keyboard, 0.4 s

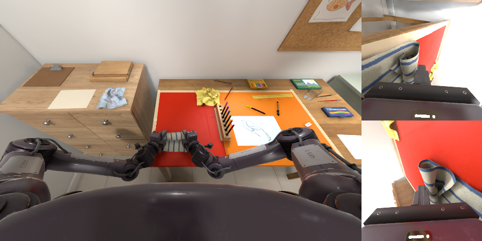R 23 624 335, -31 45 84, 0 88 -47, 0. L -95 625 334, 30 44 84, 0 -88 47, 0. Base. Head 0 56. Camera 1408, 0 83 56, 100 0 0

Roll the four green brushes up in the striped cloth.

R> r1 s7 z4 L> a1 s8 z2
